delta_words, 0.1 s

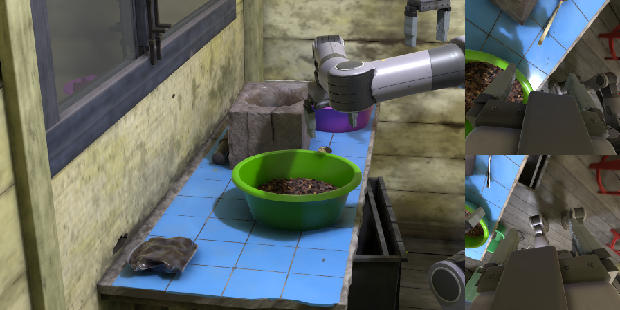R 462 415 1867, 0 100 0, 85 0 53, 94. L 221 593 1749, 9 96 28, 96 -16 24, 94. Camera 747, -1 35 94, 100 3 0

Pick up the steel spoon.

R right 0 L right 26 down 8 away 31 tipaway 2 cw 7 tipleft 3
